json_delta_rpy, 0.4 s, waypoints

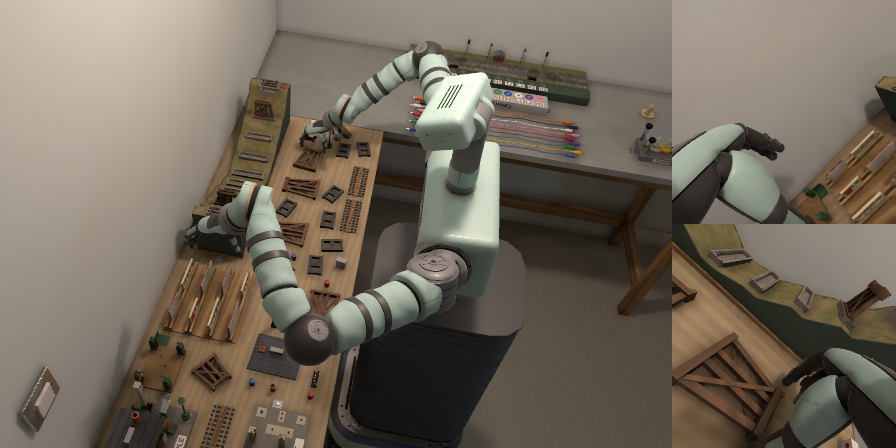R 433 -475 25, 0 2 -100, 99 -13 0, 44, tips 12 0 105, 13 77 106, 5 37 62. L 522 203 326, 0 0 -100, -100 0 0, 81, tips 13 10 103, 18 -89 104, 3 -90 105. Base. Camera 188 978 1394, 6 -64 -76, -98 -18 7

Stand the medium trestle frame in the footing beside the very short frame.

{"right": {"position": {"x": 0.2, "y": 0.3, "z": -12.9}, "rotation": {"roll": 0.0, "pitch": -0.1, "yaw": -0.1}, "grip": 0.46, "thumb": {"thumb_x": 0.1, "thumb_y": 4.5, "thumb_z": 0.0}, "index": {"index_x": 0.0, "index_y": -6.6, "index_z": 0.0}, "middle": {"middle_x": 0.0, "middle_y": 0.0, "middle_z": 0.1}}, "left": {"position": {"x": -0.1, "y": 0.0, "z": 0.0}}, "base": {"forward": 0.0, "left": -0.1, "turn_left": 0.0}}
